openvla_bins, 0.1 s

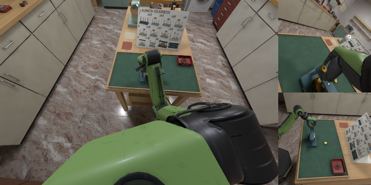R 26 -172 660, 11 37 92, -42 -83 38, 17, tips 14 24 124, 16 70 126, 6 44 71, -10 40 63. Base. Camera 639, 0 -45 -89

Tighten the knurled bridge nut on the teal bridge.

128 128 128 139 132 88 30 128 130 128 128 126 128 128 128 128 128 128 128 128 128 128
